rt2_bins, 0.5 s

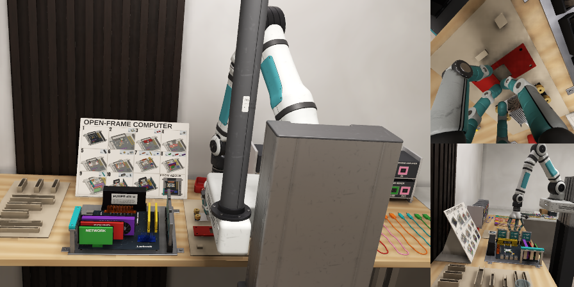R 399 137 71, 0 0 -100, 100 0 0, 67, tips 0 -39 147, 8 -3 147, 25 35 146, -25 35 147, -8 -2 147. Base. Camera -950 377 805, 93 -15 -33, -12 -99 9

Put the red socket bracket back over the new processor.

0 127 128 107 128 128 130 147 128 128 128 128 128 128 128 128 128 128 128 128 128 128 128 128 128 128
